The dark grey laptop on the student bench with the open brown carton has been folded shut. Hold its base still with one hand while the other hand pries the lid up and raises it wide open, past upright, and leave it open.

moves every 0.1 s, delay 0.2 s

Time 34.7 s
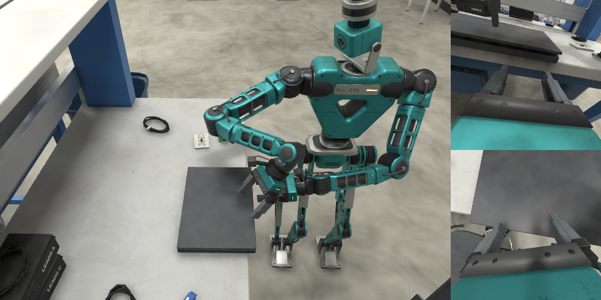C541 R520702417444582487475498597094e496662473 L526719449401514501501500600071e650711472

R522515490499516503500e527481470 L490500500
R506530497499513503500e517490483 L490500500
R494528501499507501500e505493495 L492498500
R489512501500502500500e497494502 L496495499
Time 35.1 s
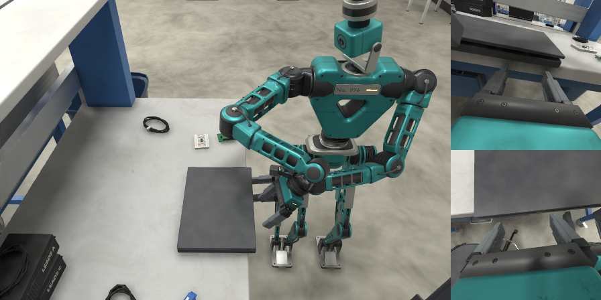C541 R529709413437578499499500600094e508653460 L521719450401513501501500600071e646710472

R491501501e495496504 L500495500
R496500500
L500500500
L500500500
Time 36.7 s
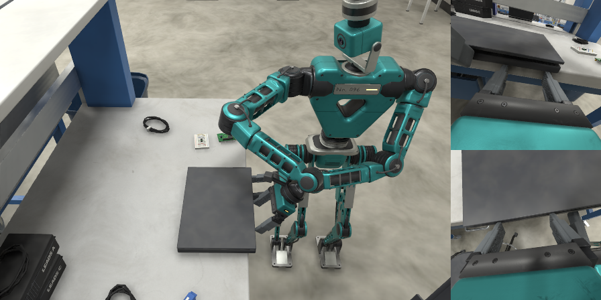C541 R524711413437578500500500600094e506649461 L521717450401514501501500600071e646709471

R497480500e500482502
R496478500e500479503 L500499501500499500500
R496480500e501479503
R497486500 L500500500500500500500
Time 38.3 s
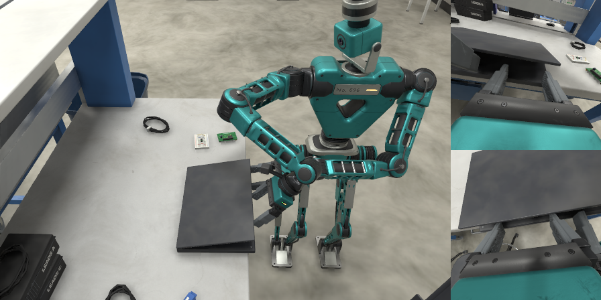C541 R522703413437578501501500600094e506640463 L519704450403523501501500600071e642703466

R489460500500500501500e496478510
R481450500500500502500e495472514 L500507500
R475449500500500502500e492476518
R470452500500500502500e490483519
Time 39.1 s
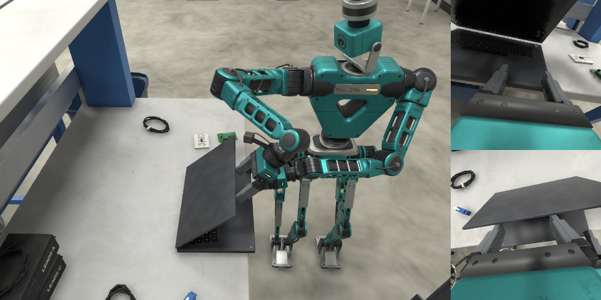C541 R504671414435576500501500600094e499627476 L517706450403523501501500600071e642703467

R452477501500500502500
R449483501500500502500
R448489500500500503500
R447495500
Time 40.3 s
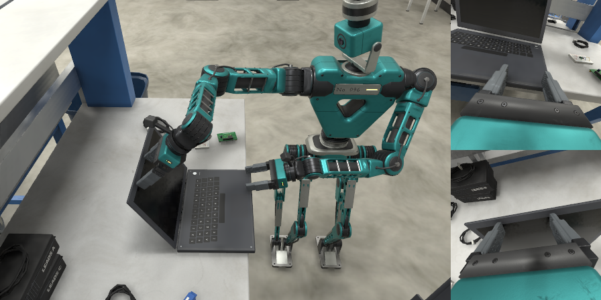C541 R441664414430571501501500600094e490634486 L517706450403523501501500600071e642703467

hold
hold
hold
R500501498
R500501498
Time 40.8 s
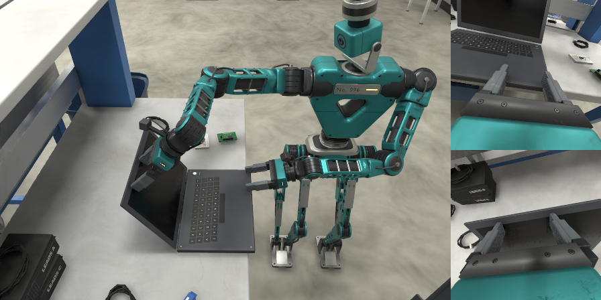C541 R440665414429571501501500600094e490634486 L517706450403523501501500600071e642703467

hold
R500501499
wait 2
R521509502500500498500 L506492499
R543519504500500496500e496500510 L513479499500500498505
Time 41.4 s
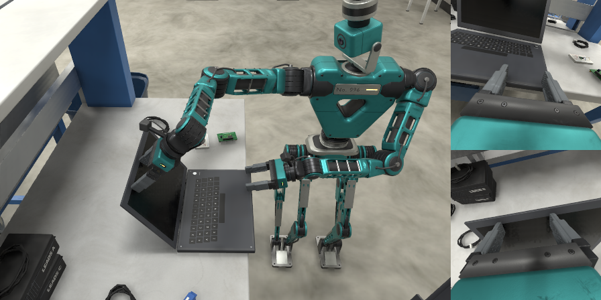C541 R440665414429571501501500600094e491634486 L517706450403523501501500600071e642703467

R550521506500500495500e496501508 L525475499500500497500
R551521506500500494500 L535483500500500494509
R550522506500501494500 L538488500500500493500
R550522506500501494500 L538489500500500493505
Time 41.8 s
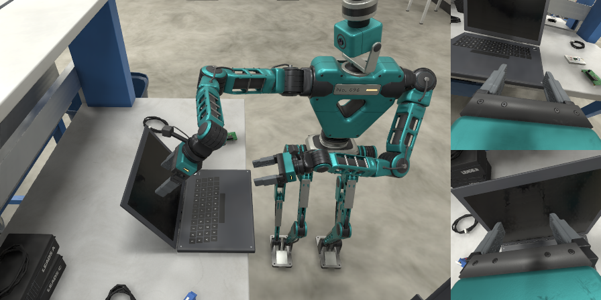C541 R461674416434576500500500600094e489635489 L528697450404529500500500600080e649704463

R550522505500500494500 L538488500500501493500
R550521505500500494500 L539488500500501492505
R551521505501500494500e505498490 L539488500500500492500
R551522506501500494500e507497487 L539488500500500493504
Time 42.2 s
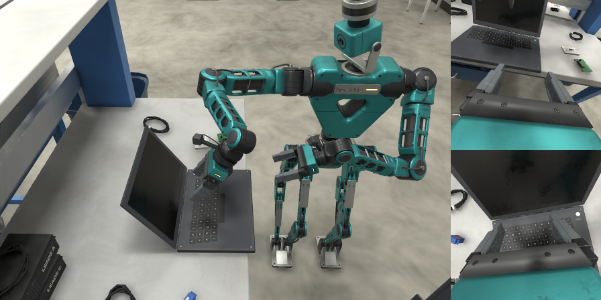C541 R483683418441581500501501600094e489637487 L545692450408539500501500600090e662702459

R550521506500500494500e507499487 L539488500500501493500
R550521506500500494500e508500485 L536489500500501493500
R550522505500500494500 L522493500
R550521505500500494500 L507498501
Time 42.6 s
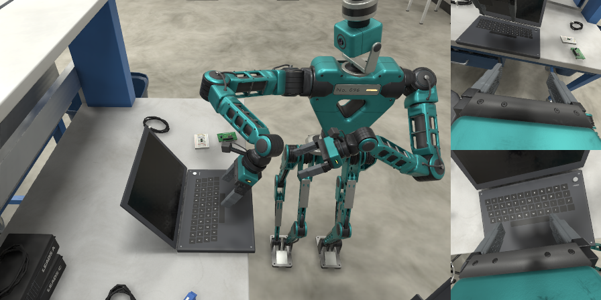C541 R505692421448585500500500600094e493636481 L562687449413549500500500600094e673698454

R550521505500500494500
R546523505500500494500
R528531503 L500500500
R506536501e505510491
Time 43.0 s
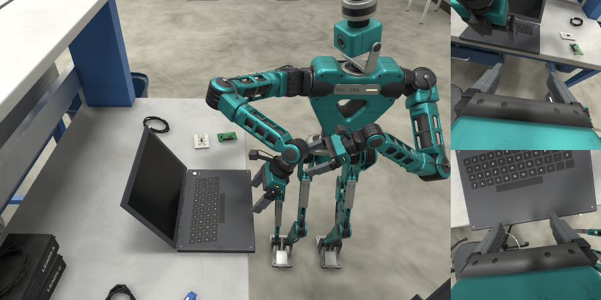C541 R527702423455589500500501600094e498638472 L564686450413550500501500600094e674697454

R490523500
R482505500500501499500
R475498500
R469499499500501500500
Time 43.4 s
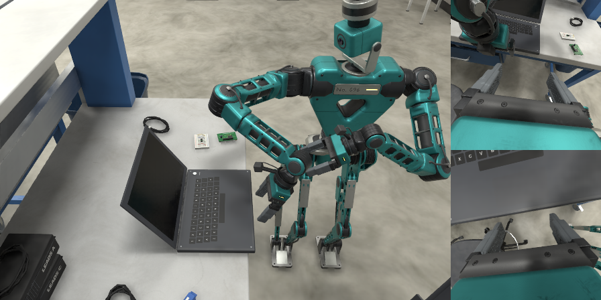C541 R525712424456590500501500600094e498641471 L564686450413550501501500600094e674697454

R460500499
R453500500500502501500
R450501501
R450501501
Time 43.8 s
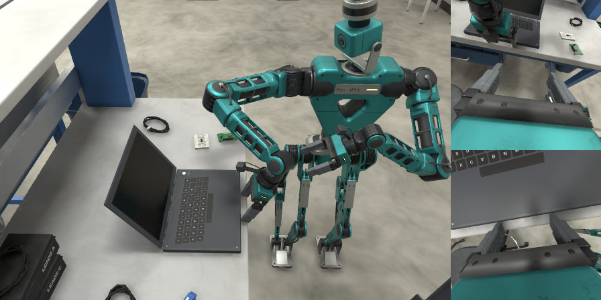C541 R510711423457590501502500600094e492643480 L564686450413550501501500600094e674697454

R451500502500501501500
R452500502e492503518
R453500503e493501518
R453500503
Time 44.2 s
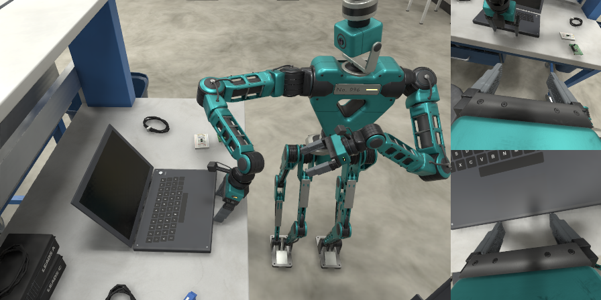C541 R489712424457590501503500600094e487645490 L564686450413550501501500600094e674697454

R452500504
R454500504500500501500
R461500503
R470500502500500500500
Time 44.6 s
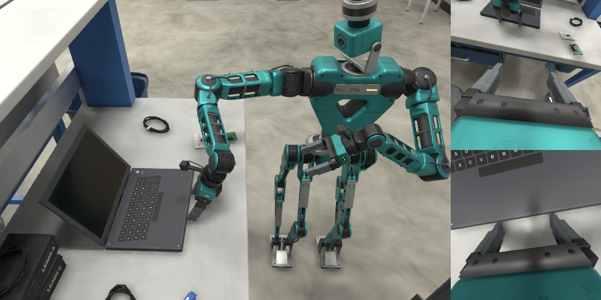C541 R469712425456590501503500600094e485646496 L564686450413550501501500600094e674697454

R484500501
R495500501500500501500
hold
hold
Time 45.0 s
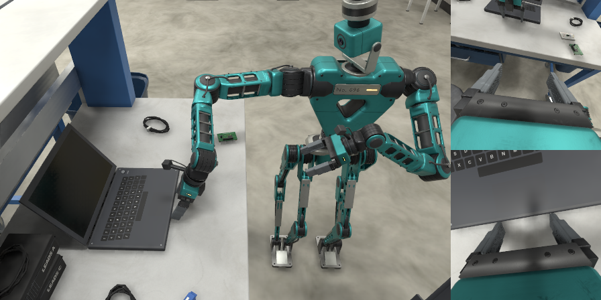C541 R461711426456590501502500600094e484647497 L564686450413550501501500600094e674697454

R516486502500494501500
R533471504500488503500
R541465505499486503500
R541466505499487503500
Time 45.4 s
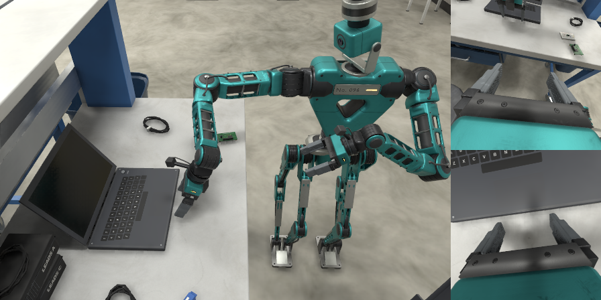C541 R468705427454589497493500600094e483647501 L564686450413550501501500600094e674697454

R540466505500487503500
R537468505500487503500
R523481503
R508494501501498500500
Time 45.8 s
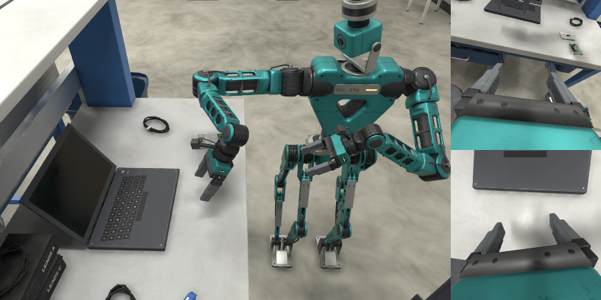C541 R483692429452587487476501597094e483647504 L564686450413550501501500600094e674697454

hold
R501500500
hold
hold
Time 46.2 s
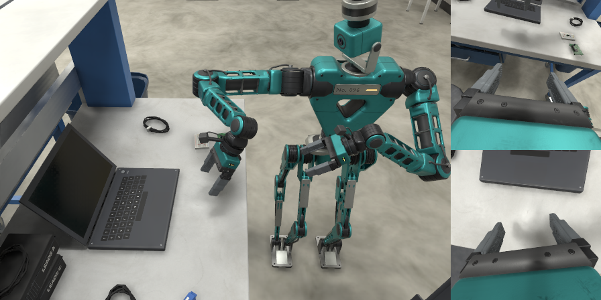C541 R487689429452587486472500596094e483646504 L564686450413550501501500600094e674697454

hold
R500500501
hold
hold
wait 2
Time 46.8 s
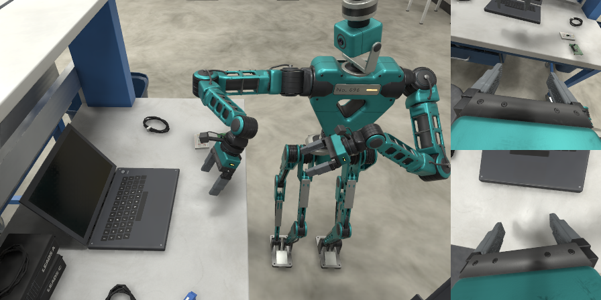C541 R487689430452587486472500596094e483646504 L564686450413550501501500600094e674697454

hold
hold
hold
hold
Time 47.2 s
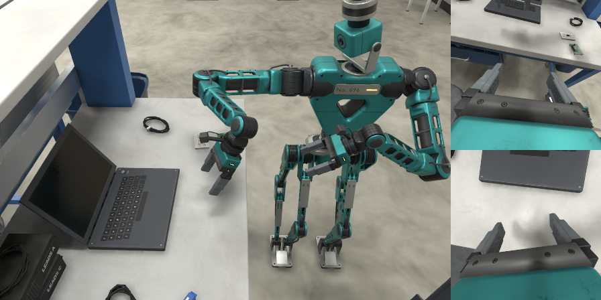C541 R487689430452587486472500596094e483646504 L564686450413550501501500600094e674697454

hold
hold
hold
hold
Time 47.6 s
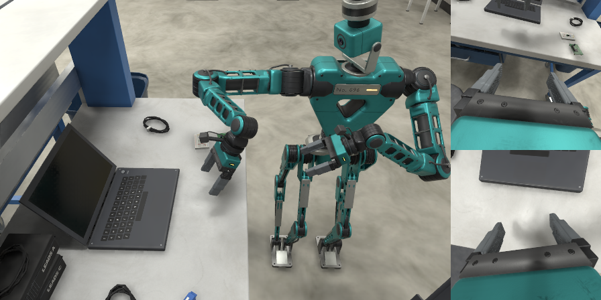C541 R487689430452587486472500596094e483646504 L564686450413550501501500600094e674697454

done
